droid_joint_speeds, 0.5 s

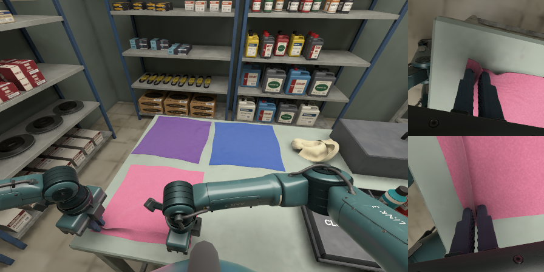R joints 61 7 -93 103 -120 90 15, 302 52 14, 0 1 -100, 99 -15 0, 6. L joints 73 72 -104 119 69 -67 -47, 340 312 14, 0 0 -100, 99 -16 0, 7. Torso joints 429. Base. Head 0 40. Camera 114 0 546, 77 0 -64, 0 -100 0

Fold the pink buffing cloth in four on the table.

[0.00, 0.01, 0.00, 0.01, 0.00, 0.00, 0.00, 0.97, 0.00, 0.00, 0.00, 0.00, 0.00, 0.00, 0.00, 0.97, 0.000, 0.000, 0.000, 0.000, 0.00, 0.00]
